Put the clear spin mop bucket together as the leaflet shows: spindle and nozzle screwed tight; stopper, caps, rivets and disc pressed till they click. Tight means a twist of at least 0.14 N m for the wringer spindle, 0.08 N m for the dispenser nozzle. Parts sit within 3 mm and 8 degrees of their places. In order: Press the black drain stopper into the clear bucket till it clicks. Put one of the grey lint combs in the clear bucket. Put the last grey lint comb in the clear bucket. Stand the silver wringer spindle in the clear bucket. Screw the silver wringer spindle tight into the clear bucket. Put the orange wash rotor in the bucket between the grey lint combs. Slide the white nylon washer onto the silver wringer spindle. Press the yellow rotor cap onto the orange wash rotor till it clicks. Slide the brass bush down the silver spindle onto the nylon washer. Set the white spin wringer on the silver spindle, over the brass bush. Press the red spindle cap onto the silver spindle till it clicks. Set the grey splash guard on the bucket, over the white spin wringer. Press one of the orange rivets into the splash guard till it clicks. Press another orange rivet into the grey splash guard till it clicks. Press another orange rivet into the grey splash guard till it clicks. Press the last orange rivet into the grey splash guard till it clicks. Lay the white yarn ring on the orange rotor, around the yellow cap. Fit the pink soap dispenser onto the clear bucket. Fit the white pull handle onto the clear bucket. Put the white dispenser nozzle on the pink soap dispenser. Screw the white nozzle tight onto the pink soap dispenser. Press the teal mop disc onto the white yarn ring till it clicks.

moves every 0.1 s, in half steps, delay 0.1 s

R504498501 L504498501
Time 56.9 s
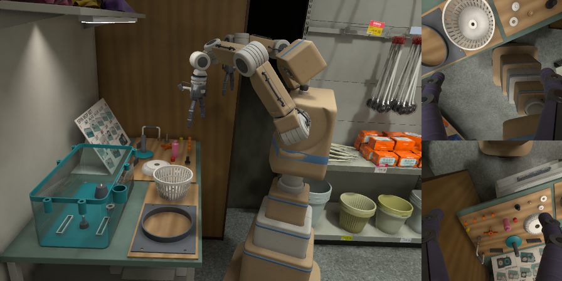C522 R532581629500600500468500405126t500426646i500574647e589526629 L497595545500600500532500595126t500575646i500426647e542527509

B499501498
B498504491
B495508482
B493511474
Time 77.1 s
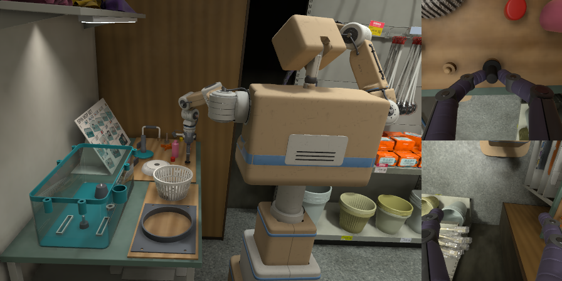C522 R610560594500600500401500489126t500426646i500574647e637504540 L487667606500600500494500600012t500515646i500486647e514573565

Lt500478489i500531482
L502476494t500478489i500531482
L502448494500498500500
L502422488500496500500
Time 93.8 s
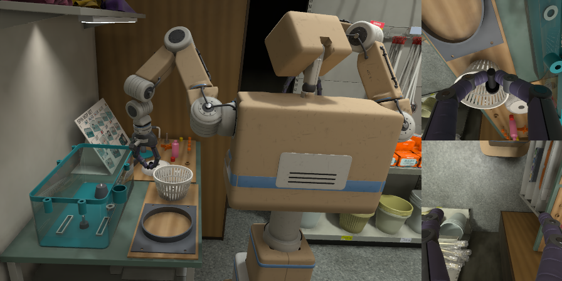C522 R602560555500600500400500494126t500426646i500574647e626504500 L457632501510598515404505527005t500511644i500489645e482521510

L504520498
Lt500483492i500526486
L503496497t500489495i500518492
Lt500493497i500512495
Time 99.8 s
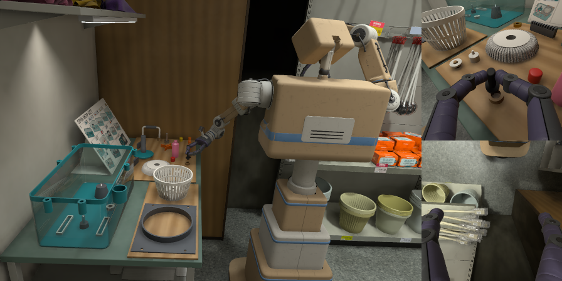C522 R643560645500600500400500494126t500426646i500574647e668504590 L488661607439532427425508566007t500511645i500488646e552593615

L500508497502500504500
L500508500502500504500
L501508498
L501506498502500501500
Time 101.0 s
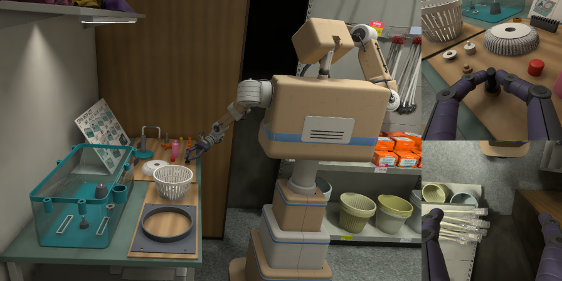C522 R643560645500600500400500494126t500426646i500574647e668504590 L487668607439531427425505566007t500512645i500488646e547599612

Lt500496499i500506498
Lt500501500i500499500
Lt500503500i500498500
Lt500504500i500496500
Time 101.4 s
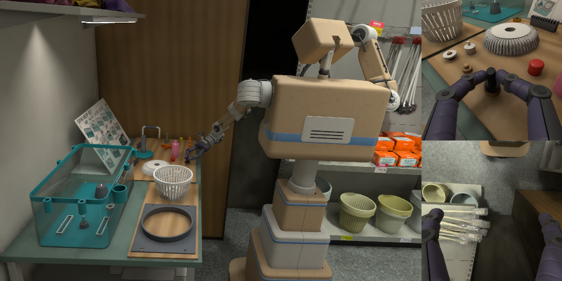C522 R643560645500600500400500494126t500426646i500574647e668504590 L487668607439531427425505566010t500513646i500486647e547599612

Lt500511500i500489500
hold
Li500493500
hold
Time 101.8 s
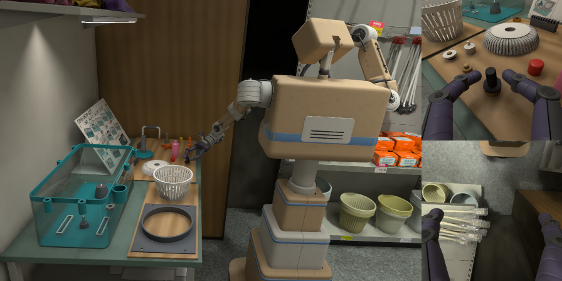C522 R643560645500600500400500494126t500426646i500574647e668504590 L487668607439531427425505566030t500523646i500477647e547599612

hold
hold
L501494498508500494500
L500492497520500482500
L501490496526500478500
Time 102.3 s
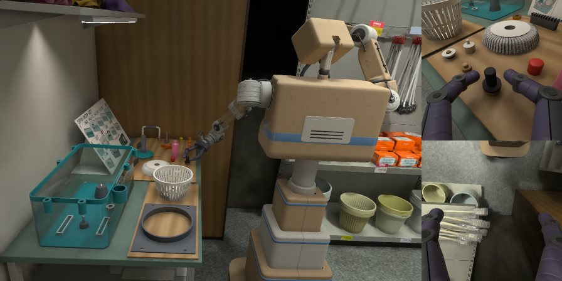C522 R643560645500600500400500494126t500426646i500574647e668504590 L487668607440536429425505566032t500525646i500476647e548598612

L502490494529498477500
L502492494530498476500
L501492496530498476500
L499490494530498476500
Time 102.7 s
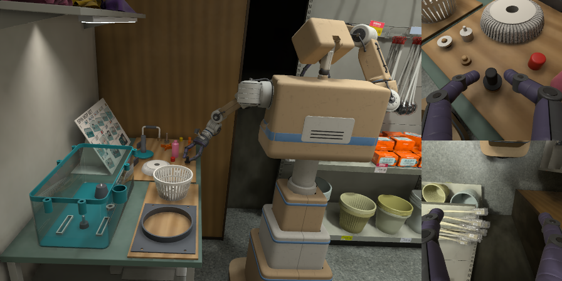C522 R643560645500600500400500494126t500426646i500574647e668504590 L487668607448560438425504566032t500525646i500476647e555585617

L499490494530498476500
L499492494529498474500
L499492494529498474500
L499494494530500476500
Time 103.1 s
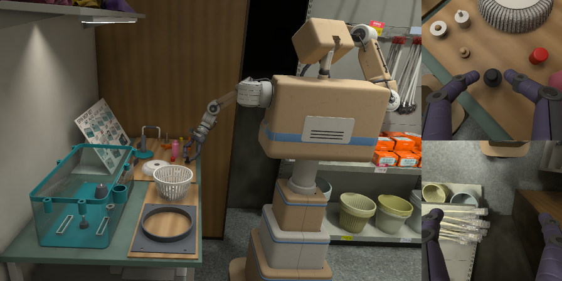C522 R643560645500600500400500494126t500426646i500574647e668504590 L487667607462580453425503566032t500525646i500476647e554574619

L498494493530500476500
L498492493530498476500
L498494493530498476500
L499494494530498476500
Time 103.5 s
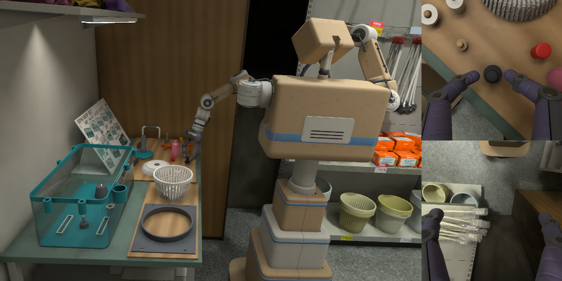C522 R643560645500600500400500494126t500426646i500574647e668504590 L487667606477593472425501566032t500525646i500476647e547566620

L498494493529498474500
L498496493529498474500e419474488
L498496493530500476500
L499496494522500482500
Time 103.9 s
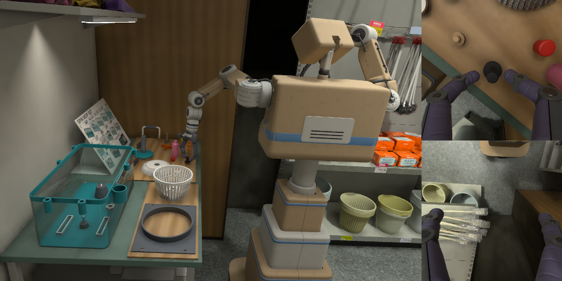C522 R643560645500600500400500494126t500426646i500574647e668504590 L487667606494600493424501566032t500525646i500476647e533561618

hold
hold
hold
Lt500498500i500503500
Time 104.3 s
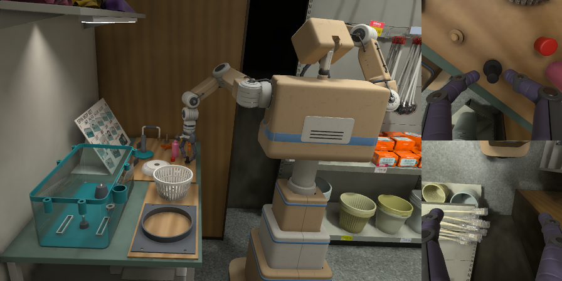C522 R643560645500600500400500494126t500426646i500574647e668504590 L487667606500600500425500566032t500525646i500476647e525559616

Lt500496500i500506500
Lt500496500
Lt500496500i500506500
Lt500496500i500506500
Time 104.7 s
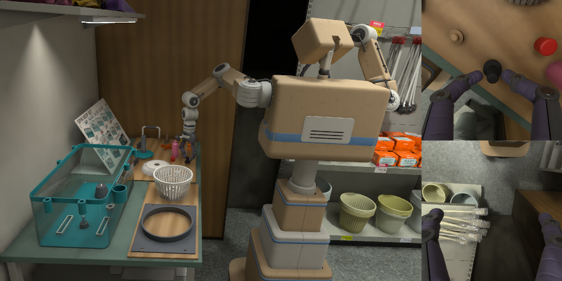C522 R643560645500600500400500494126t500426646i500574647e668504590 L486667606500600500424500566024t500521646i500481647e525559616

Lt500496500i500506500
Lt500496500i500506499
Lt500496500i500506499
Lt500499500i500503499
Lt500490496i500516493
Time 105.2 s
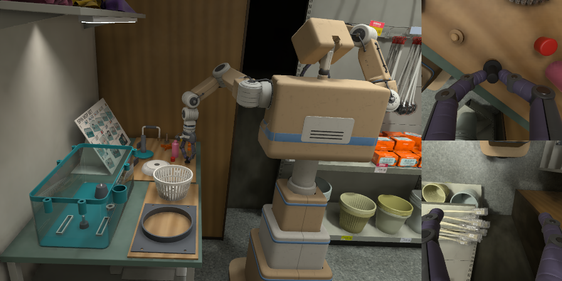C522 R643560645500600500400500494126t500426646i500574647e668504590 L487667606500600500424500566013t500516646i500487647e525559616

Lt500482491i500527485
Lt500477488i500532481
hold
L503478497
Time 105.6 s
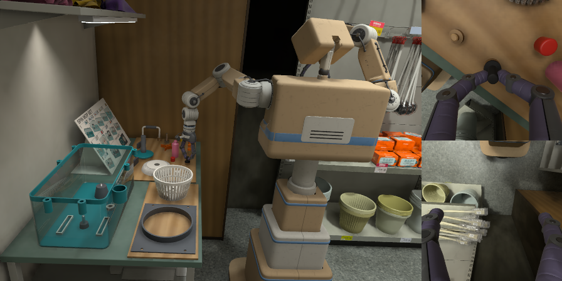C522 R643560645500600500400500494126t500426646i500574647e668504590 L487667606500600500424500566008t500514645i500489645e525559616

L504452493t500480490
L506436471500504500500
L506434445500510500500
L509432430500514500500
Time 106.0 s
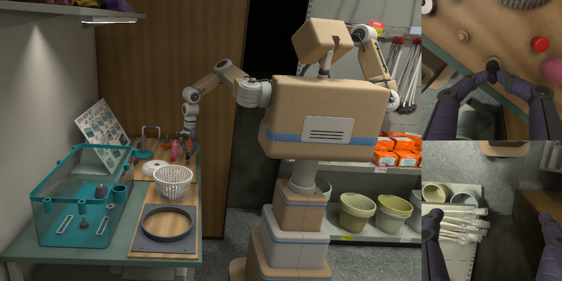C522 R643560645500600500400500494126t500426646i500574647e668504590 L487659603500600500425500566005t500513644i500491645e527554616

L508434424500516500500
L508436424498516499500e482452480
L508438427498516499500
L508444434498514499500
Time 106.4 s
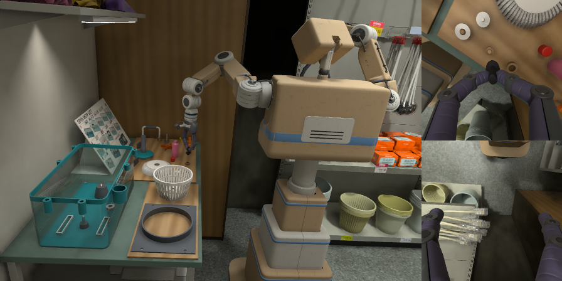C522 R643560644500600500400500494126t500426646i500574647e668504590 L488646588499600500433499574005t500513644i500491645e525544613

L507454444498510499500
L505470463498506499500
L503486484
hold
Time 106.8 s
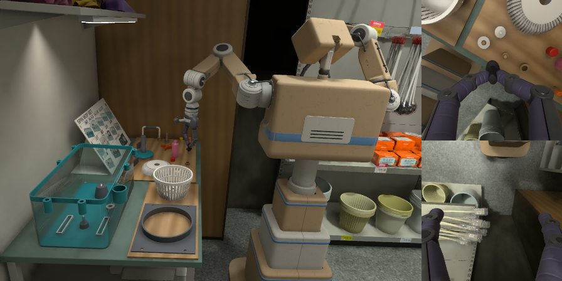C522 R643560644500600500400500494126t500426646i500574647e668504590 L490636577500600500439500579005t500513644i500491645e521536608

hold
hold
hold
hold
L500496497
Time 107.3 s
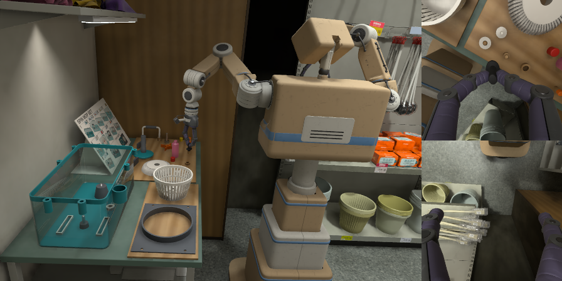C522 R643560645500600500400500494126t500426646i500574647e668504590 L490636577500600500439500579005t500513644i500491645e521536608

hold
hold
L503498497
B498502500
B492506500
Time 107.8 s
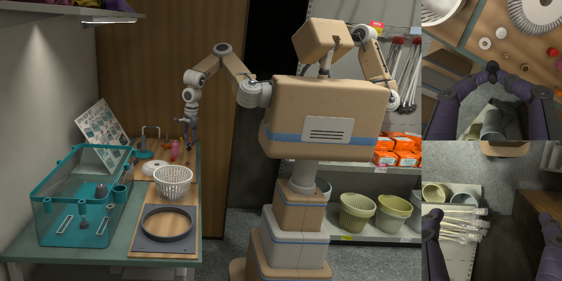C522 R643560645500600500400500494126t500426646i500574647e668504590 L489636577500600500439500579005t500513644i500491645e521536608

B485511500
B478516500
B470522500
B464526500
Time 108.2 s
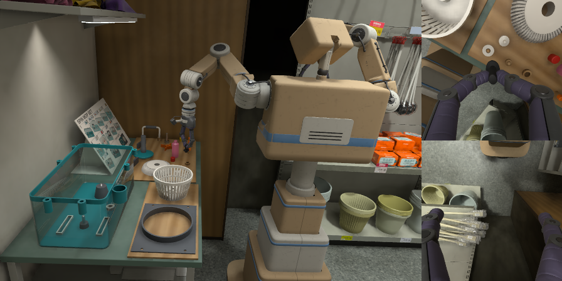C522 R639560639500600500400500494126t500426646i500574647e664504584 L486636571500600500439500579005t500513644i500491645e517536602

B460529500
B456532500
B453535499
B451536499
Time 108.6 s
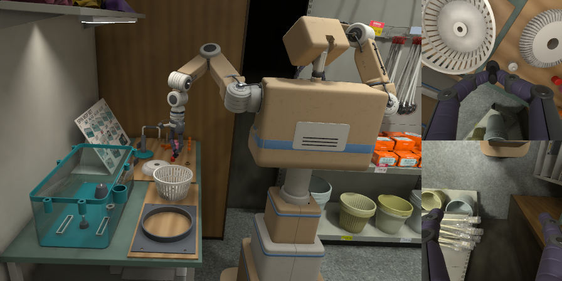C522 R628560621500600500400500494126t500426646i500574647e653504567 L474636554500600500439500579005t500513644i500491645e506536585

B451536500
B452535500
B453534500
B457532500
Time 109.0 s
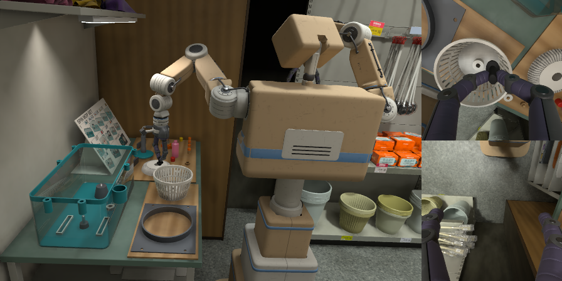C522 R614560600500600500400500494126t500426646i500574647e639504545 L461636532500600500439500579005t500513644i500491645e493536564

B461529500
B466525500
B473519500
B481514500
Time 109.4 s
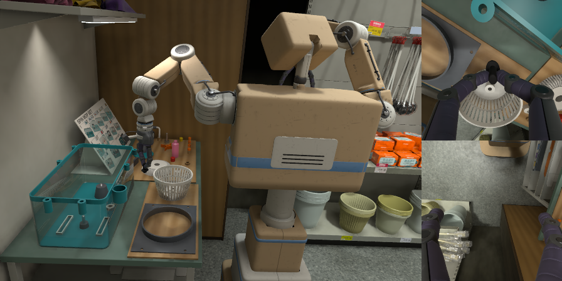C522 R603560582500600500400500494126t500426646i500574647e628504528 L449636515500600500439500579005t500513644i500491645e482536546

B488509500
hold
hold
Li500528484
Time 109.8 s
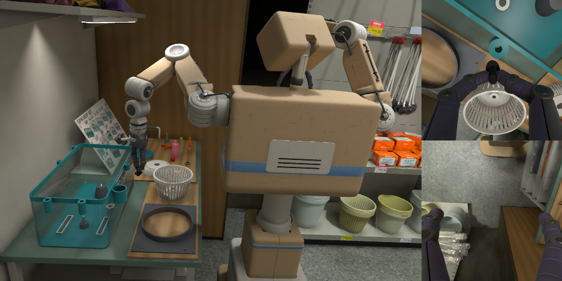C522 R599560576500600500400500494126t500426646i500574647e624504522 L446636509500600500439500579005t500513644i500491645e478536541

hold
hold
L499466494
L497434495500502500500
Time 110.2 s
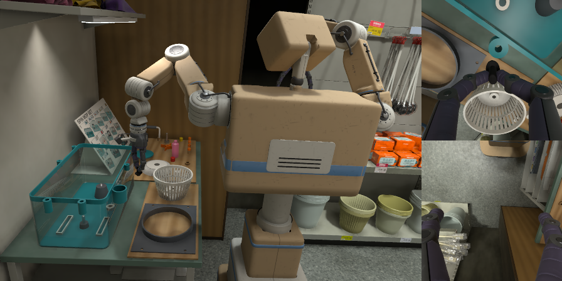C522 R599560576500600500400500494126t500426646i500574647e624504522 L446636509500600500439500579005t500513644i500491645e477536540

L488414493
L473410486501502498500
L446424474501504498500
L424452463
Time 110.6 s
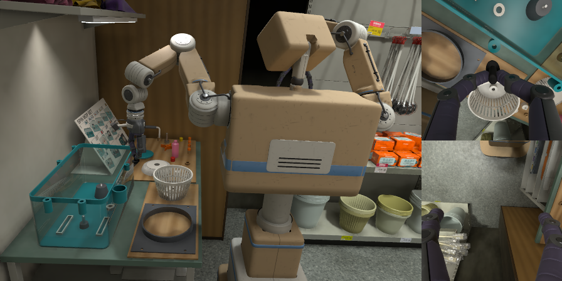C522 R600560577500600500400500494126t500426646i500574647e624504522 L442621508500600500440500580005t500513644i500491645e481525536

L417500463500504497500
L427542466
L446576474500504500500
L467592483e439556489
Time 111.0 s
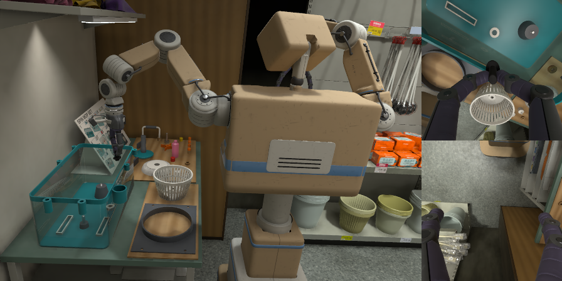C522 R599560576500600500400500494126t500426646i500574647e624504522 L426620501502600500442501582005t500513644i500491645e466526527

L482600490500502503500
L491604492502502501500
L495604493502504501500
L498600496
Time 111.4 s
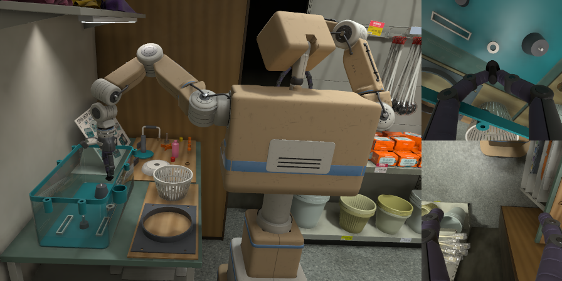C522 R600560577500600500400500494126t500426646i500574647e625504522 L421641498503600500444501583005t500513644i500491645e454539525

L501586498
L504566498
L504534498502502501500
hold
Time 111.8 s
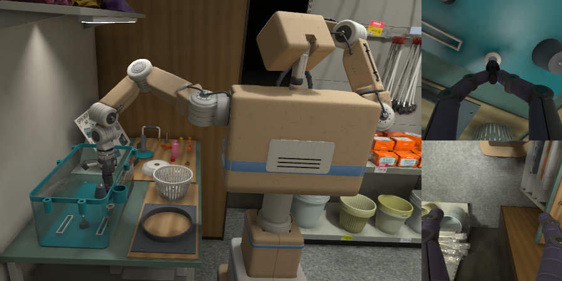C522 R599560577500600500400500494126t500426646i500574647e625504522 L420658498503600501445501584005t500513644i500491645e448552523

L503498500
hold
hold
L501500498499500502500
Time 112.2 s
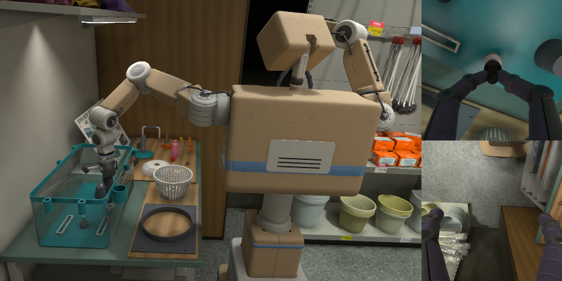C522 R599560576500600500400500494126t500426646i500574647e625504522 L420661498503600501446500584007t500513645i500490646e448553523

L503506500497500503500i500531482
L503508500496500502500
L503508500
L501508498
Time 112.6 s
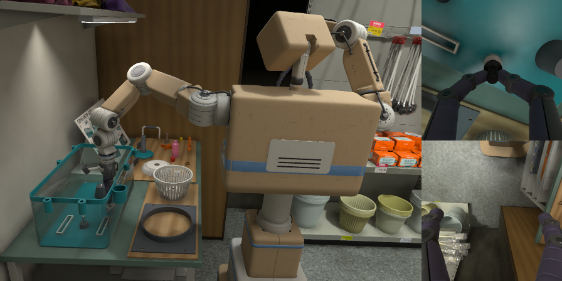C522 R599560577500600500400500494126t500426646i500574647e624504522 L420663498502600499446501584009t500514645i500489646e448554524

L501508498
L501508498
L501508498
L501508498
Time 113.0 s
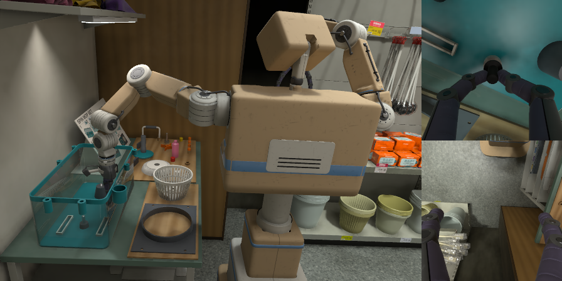C522 R599560576500600500400500494126t500426646i500574647e624504522 L420666498502600499446502584009t500514645i500489646e448556524

L501508498
L501510498
L501510498
L501508498
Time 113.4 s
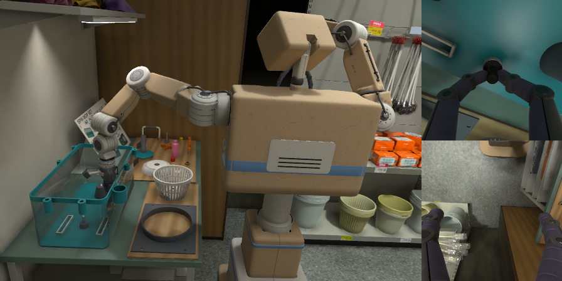C522 R599560576500600500400500494126t500426646i500574647e624504522 L420668498502600499446502584009t500514645i500489646e447557523

L501512498
L501516498
L501518498
L498498499
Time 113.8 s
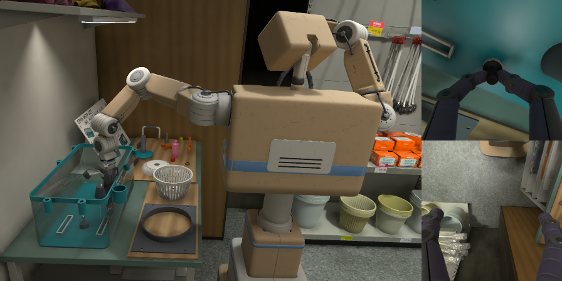C522 R600560576500600500400500494126t500426646i500574647e624504522 L420669498501600499446502584009t500514644i500488646e447558523

L500498497
hold
hold
hold
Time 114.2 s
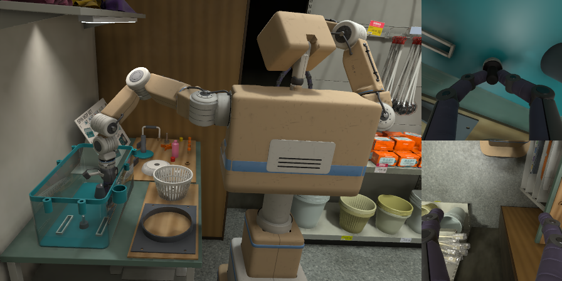C522 R599560577500600500400500494126t500426646i500574647e624504522 L420668498502600499446502584009t500514645i500488646e447558523

hold
L501496498
hold
L501498498
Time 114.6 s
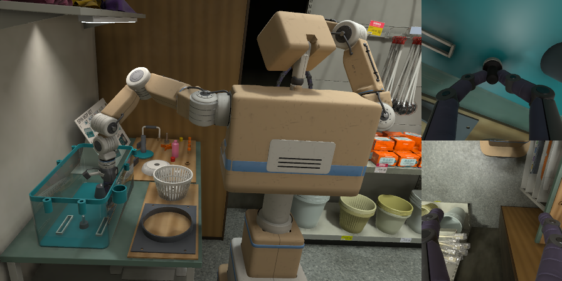C522 R599560576500600500400500494126t500426646i500574647e624504522 L420668498502600499446502584009t500514645i500488646e447558523

hold
hold
L501496498
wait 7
Lt500484493i500525487
Lt500494498i500509497
Lt500501500i500499500
Lt500503500i500497500
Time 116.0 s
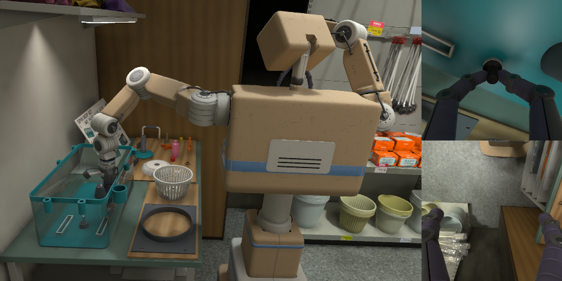C522 R599560576500600500400500494126t500426646i500574647e624504522 L420668498502600499446502584011t500515645i500488646e447558523

Lt500505500i500496500
Lt500508500i500491500
Lt500505501
Li500495500
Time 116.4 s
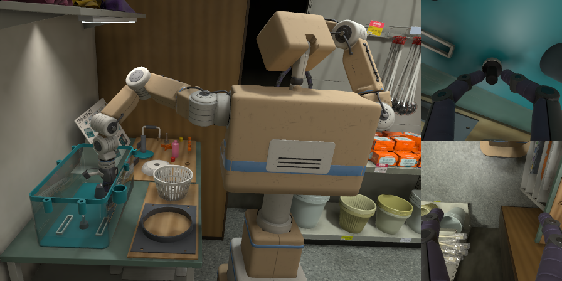C522 R599560577500600500400500494126t500426646i500574647e624504522 L420668498502600499446502584021t500520645i500483646e447558523

L504494498
L503480497
L501466496
L501460496
